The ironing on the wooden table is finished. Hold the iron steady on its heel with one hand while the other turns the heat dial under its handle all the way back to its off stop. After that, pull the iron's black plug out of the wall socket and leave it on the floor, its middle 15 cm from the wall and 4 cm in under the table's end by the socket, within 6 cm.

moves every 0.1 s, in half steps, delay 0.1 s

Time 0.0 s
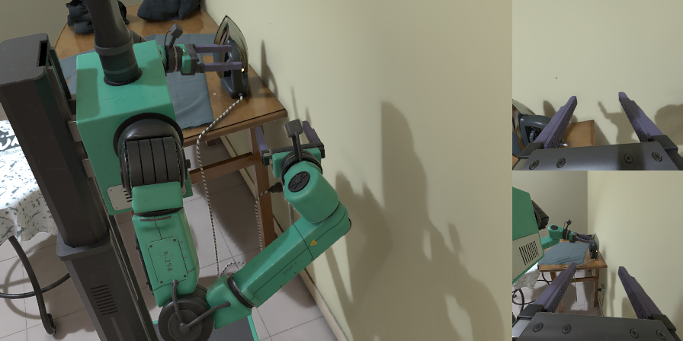C539 R498653477483514598599505516080e454687395 L470669583592523532531507405080e380676504

hold
L495498509501500503500
L488494521502500505489
L476488542503502510500
R497498501 L461482565503502516492e481502580
L453478581506502519500e483496594
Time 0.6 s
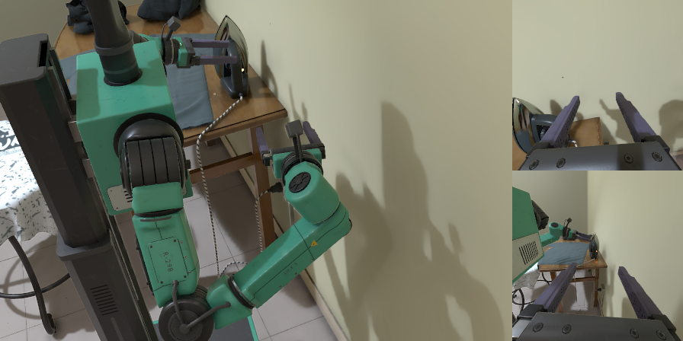C539 R498653477483514598599505516080e454687395 L465666591590529531529511405061e376676516

L453476589508502520492e481480599
L454476592507502522500e490476598
L458476593507502522495e505480598
L463480584506500519500e508476584
L470484570505500517500
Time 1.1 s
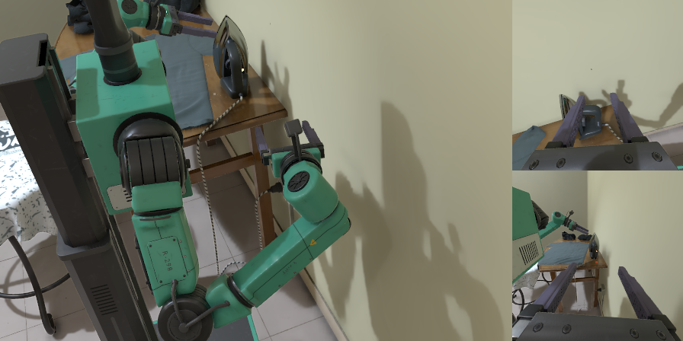C539 R498653477483514598599505516080e454687395 L452660618584546531523522405048e374670543

L481490546504500512500
L491496518
hold
hold
hold
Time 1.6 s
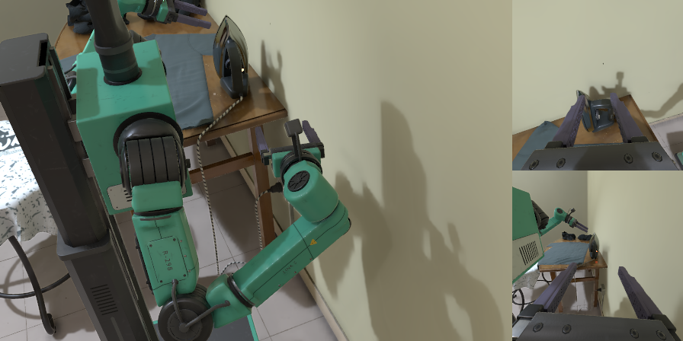C539 R498653477483514598599505516080e454687395 L450659622582548531522524405048e374667548

hold
hold
R501506498e500508500 L501506498e500508500
R501518498e500518500 L501518498e500520500
R499530497e500532500 L499528497e500530500
R498540499e500540500 L498538499e500540500
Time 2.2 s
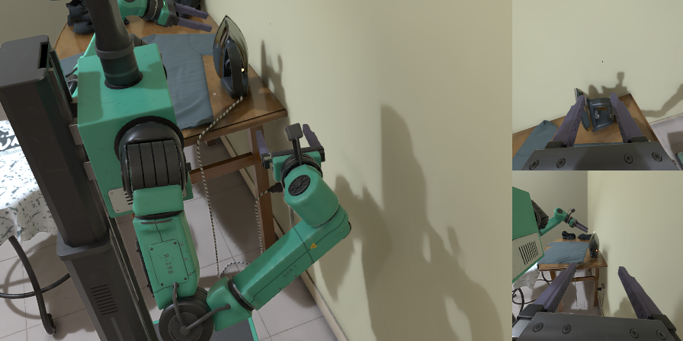C539 R498657477483514598599505516080e454690395 L451663622582548531522524405048e374671548

R500548500e496544501 L500548500e501546498
R501550498e496542501 L500550500e501546496
R499544497e497542501 L499542497e501542498
R499542497e497542501 L499540497e501542498
R501538498e500540500 L501538498e500540500
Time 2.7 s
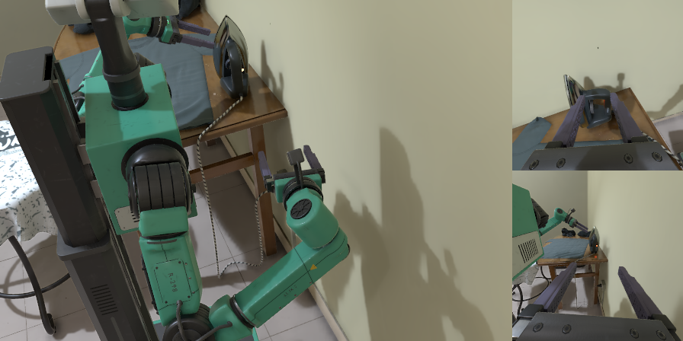C539 R498670477483514598599505516080e453702396 L450676622582548531522524405048e374683547

R500538500e503538499 L500538500e500538500
R500540500e501540498 L501538498e500538500
R499540497e500540500 L499538497e500540500
R499536497e502540501 L499536497e499538502
R500538500e500540500 L498538499e500540500
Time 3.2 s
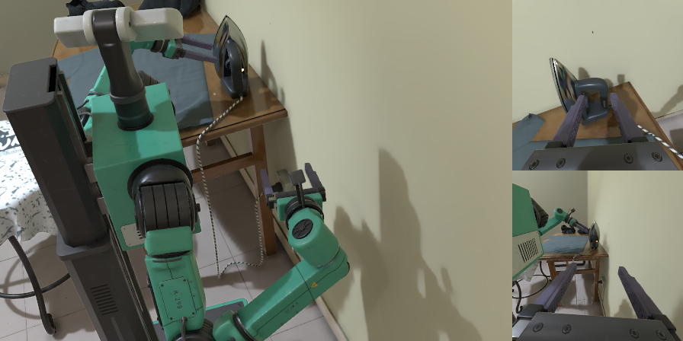C539 R498681477483514598599505516080e453713395 L450687622582548531522524405048e374694547

R500538500e500540500 L500538500e500540500
R499538497e501540498 L500536500e500538500
R499538497e501540498 L501536498e499540502
R501540498e502540501 L499538497e500542500
R500536500e504540499 L499534497e499538502
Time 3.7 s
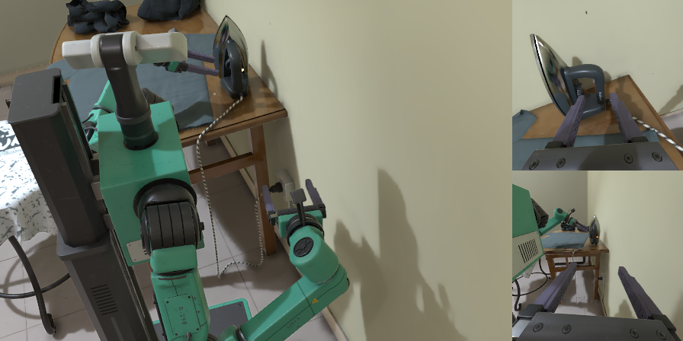C539 R498693477483514598599505516080e453725395 L450699622582548531522524405048e374705547

R500526500e509536499 L500524500e498534506
R499512497e507522498 L500512500e501520504
hold
hold
L510508502499498502500e509508505
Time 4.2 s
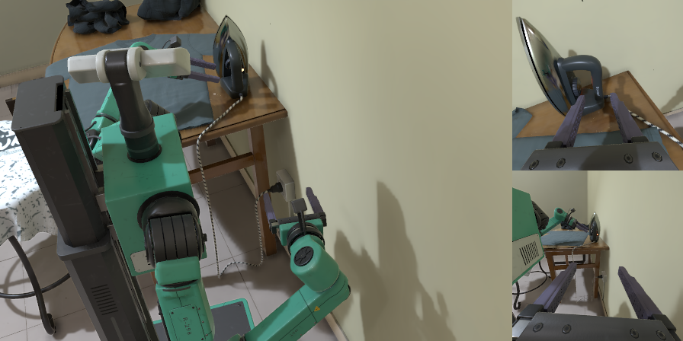C539 R498696477483514598599505516080e454730395 L450702622582548531522524405048e374710548

L521516506501498504500e519514513
L536524513499498508500e518506521
L547532517497496509500
L549534518500496506500
L547532517501498504500
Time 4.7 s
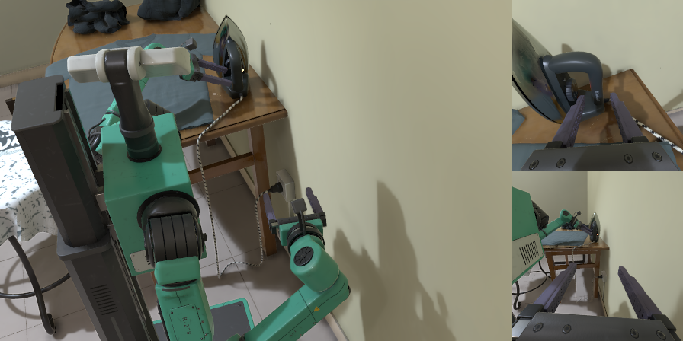C539 R498696477483514598599505516080e454729395 L462710627578554533523524406048e378711554

L539528514
L529522513
L519512507
L508506503
L503500499
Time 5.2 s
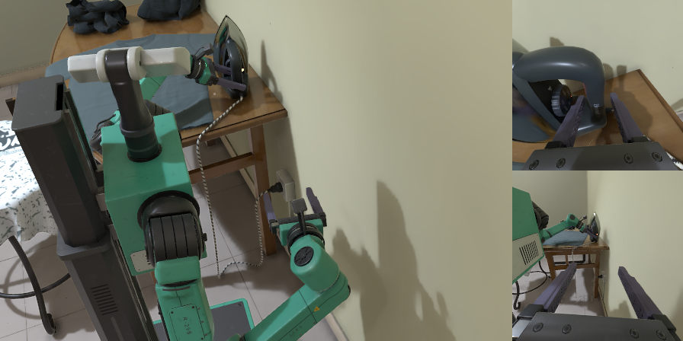C539 R498696477483514598599505516080e454730395 L468715629577555533523524406048e381711558

L501498498
hold
L498498499500500500460
L499498497500500500460
L501498498500500500460
L500498500500500500470
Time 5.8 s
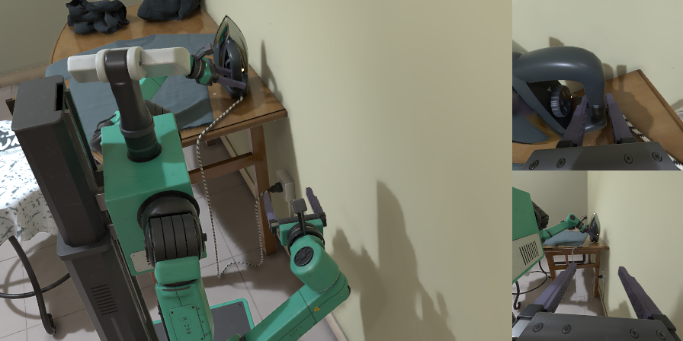C539 R498696477483514598599505516080e454730395 L468715629577555533523524406026e381711558

L498500499
hold
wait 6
L499498491
L501498481
L502498465
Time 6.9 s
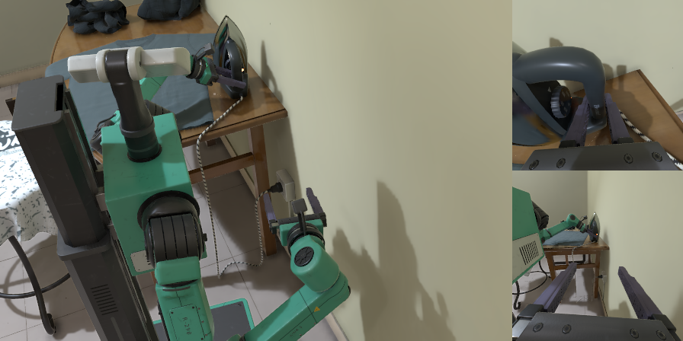C539 R498696477483514598599505516080e454730395 L468715628577555533523524406026e381711557

L504498453
L507498447
L508498443
L506498443
L505498444501502498500
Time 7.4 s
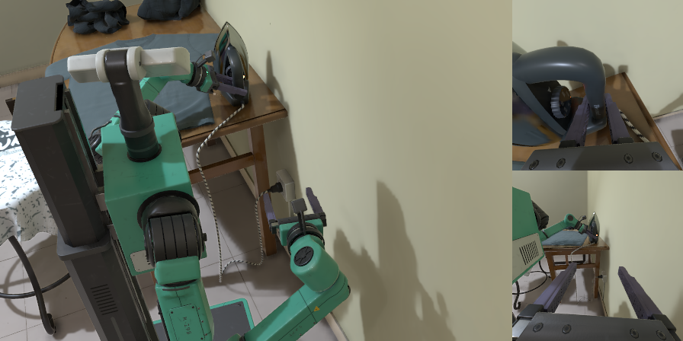C539 R498696477483514598599505516080e454730395 L470715615577555533524524406026e377713549

L507498447
L507498451
L506498462
L503498475
L500498489
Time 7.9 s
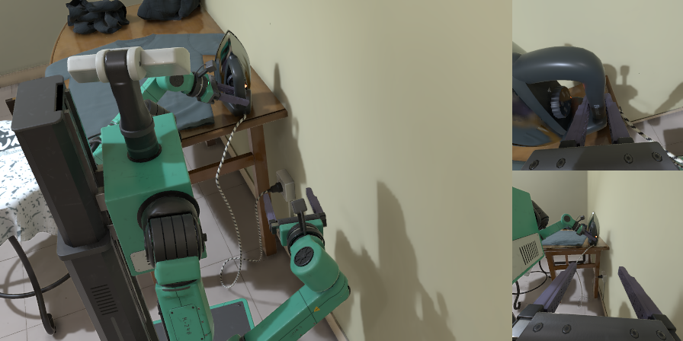C539 R498696477483514598599505516080e454730395 L471715603577555533523524406026e375714543

L499498496
hold
hold
hold
hold
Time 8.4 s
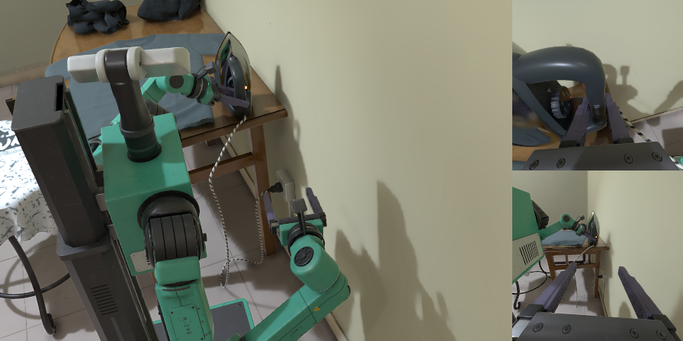C539 R498696477483514598599505516080e454730395 L471715602577555533523524406026e375714543

hold
hold
hold
hold
hold
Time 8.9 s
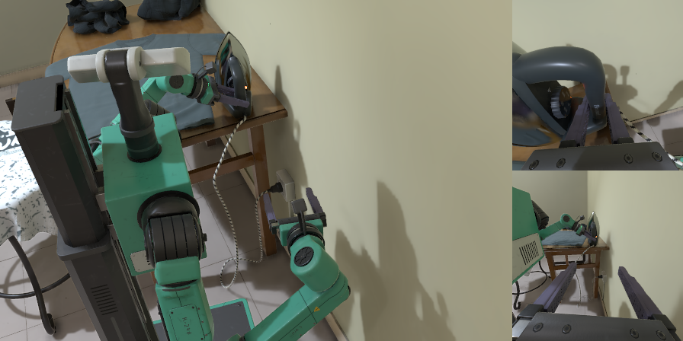C539 R498696477483514598599505516080e454730395 L472715602577555533523524406026e375714543

hold
hold
hold
hold
hold
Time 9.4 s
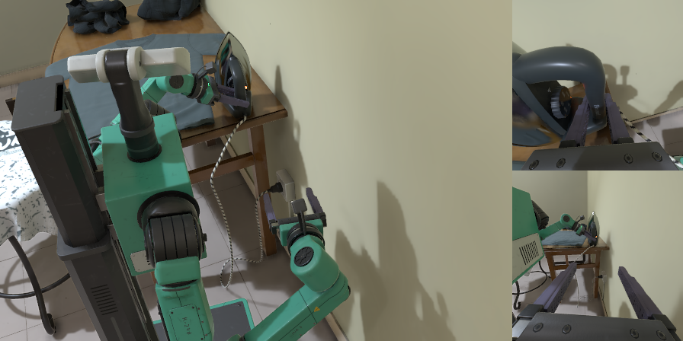C539 R498696477483514598599505516080e454730395 L472715602577555533523524406026e375714543

hold
hold
R495502515 L500498500501500498522
R490504535501500498496
R484506560 L498498499
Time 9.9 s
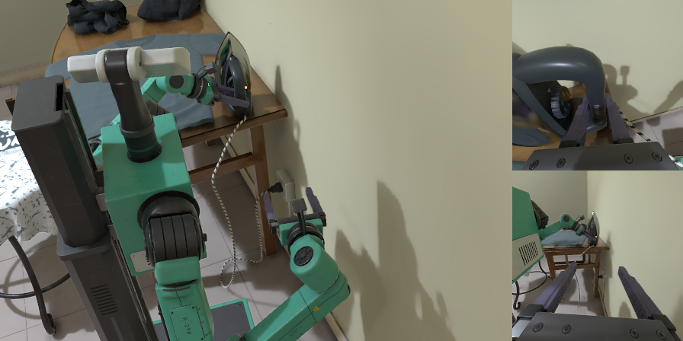C539 R497697480483514598599504516080e454730396 L472715602577554533523524406034e375714543

R479510580501502498492 L494498498
R475512591501502496500 L486488493
R473512597501502496497 L471476487e499506480
R473512599e518518549 L454466479e496508469
R472512600501502496497e518518556 L445458476502502501500
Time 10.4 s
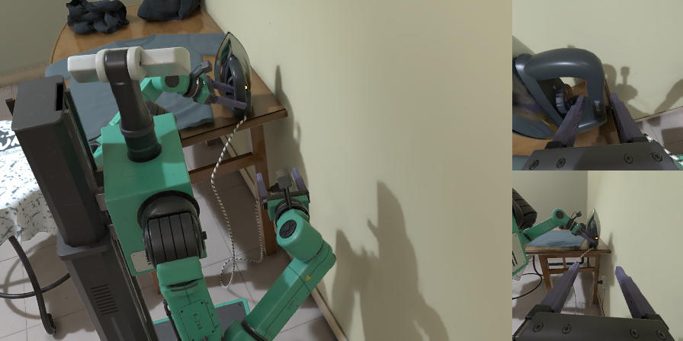C539 R491700504484514598599502516069e459734406 L467711600578554533523524406048e374715538

R472512600e517514557 L447462481508506503500
R473512599499502496496e515512563 L460470487514510503500e503508480
R474512599 L478482496521514506500e508514490
R474508599 L490490505527516508500
R476500600501500498500 L495494509531518509500
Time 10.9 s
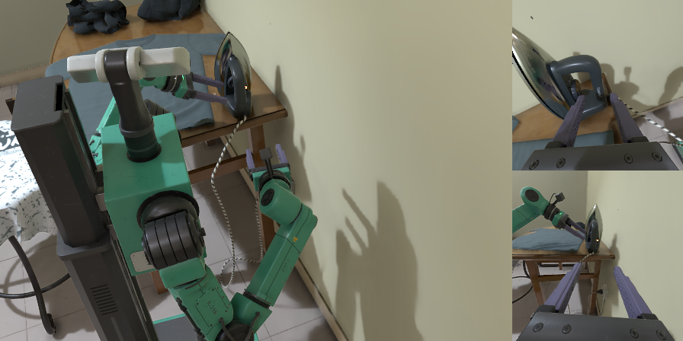C539 R482703534485514598599499515062e463737424 L456703597578552534512540409048e374716533

R476494600501498498496 L497496508531518509500
R476488600500496500500e515486588 L497496508531518509500
R478484601e515480588 L497496508531518509503
R478484601499496502500e535468574 L497496508531518509500
R479486592e553456558 L498494506530518507500
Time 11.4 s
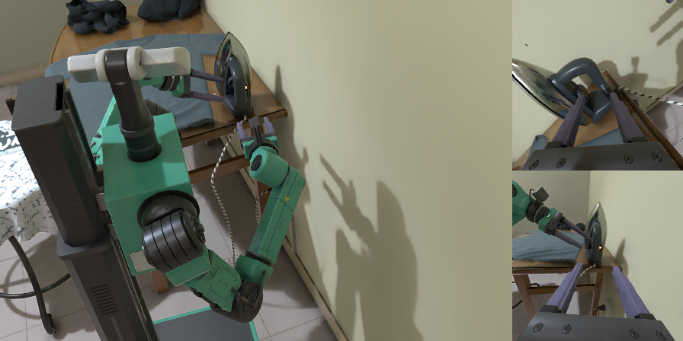C539 R476700563482514597598499518058e470732447 L455703600580549535493565425051e375718533

R488490557500498500500e561458524 L499496502518510504500
R496496516500500500497e563464491
Re561466478
R501498496e559462479
Re556456482
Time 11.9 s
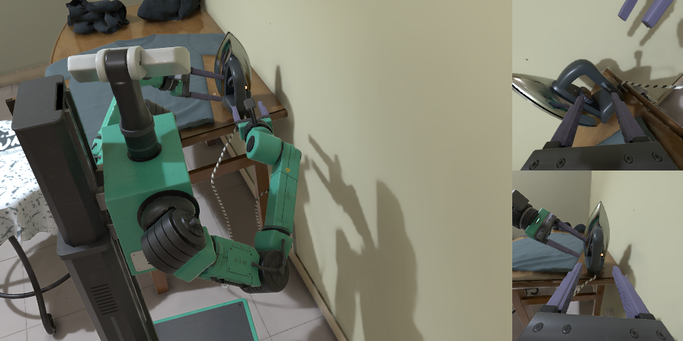C539 R474699570482514597598499519055e487721446 L455702601580548535488571430051e376719533

R500498500e550452486 L498498499500502500500
R494494528500498500500e529456519 L497496501510506502500
R484488569500496500497e505458563 L497496503523514506500
R479488582e486466578 L497496508529518508500
R483490570500498500500 L497496509531518509500
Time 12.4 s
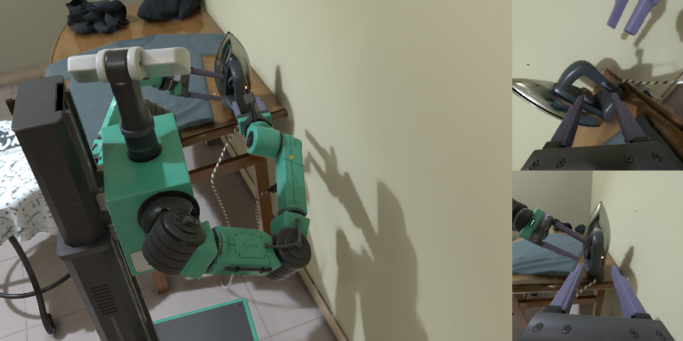C539 R472698580479514597598499521052e492709456 L455702601581547534481578440051e376719534

R490490539 L495494507531518509500
R496492511 L496494505531518507500
R498496499 L496494505531518507500
L498494506531518509500
L497494508531518509500
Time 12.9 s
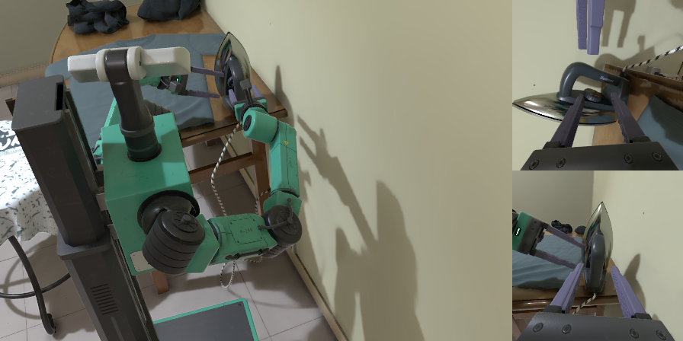C539 R471697588479514597598499521052e490708461 L454701604584544533466589470051e378720535

L495496507531518509503
L496496505531518509500
L496494505531518509500
L496496505527514508500
L497496503521512506500
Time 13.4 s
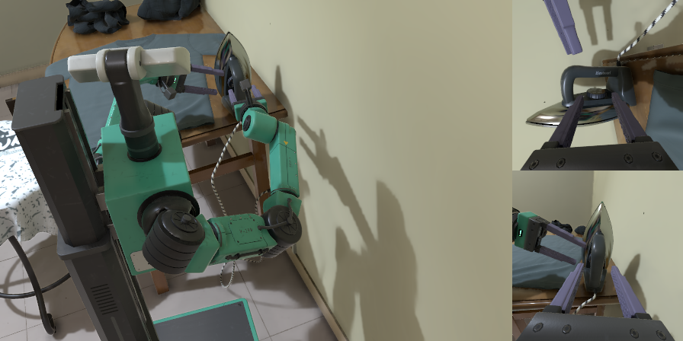C539 R470697588479514597598499521052e489708461 L454700606585542531455589503054e379721537

L497496501512508502500
hold
hold
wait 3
R499496497 L499498497
hold
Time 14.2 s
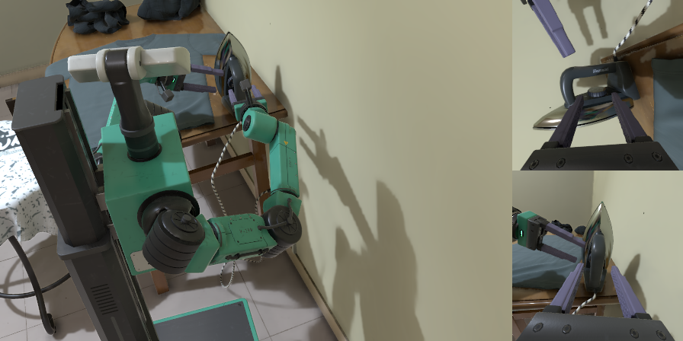C539 R470697588479514597598500521052e490708461 L453700607586541530454588511054e380721538

hold
L499496497
Le485488495
Le466468488
Le457456484
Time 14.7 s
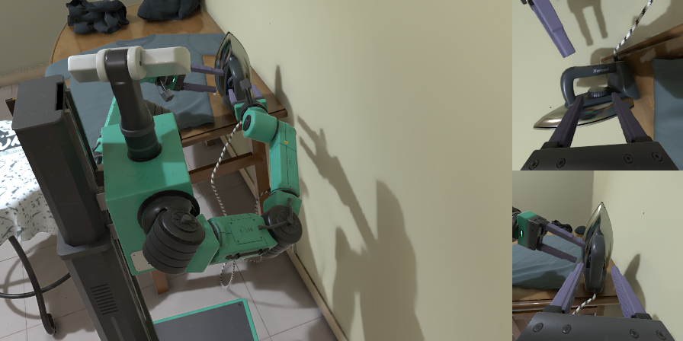C539 R471697588479514597598500521052e490708461 L453700607586541530454588511054e376718537

L497498497e457452484
Le461450486
Le464450487
Le474456490
hold
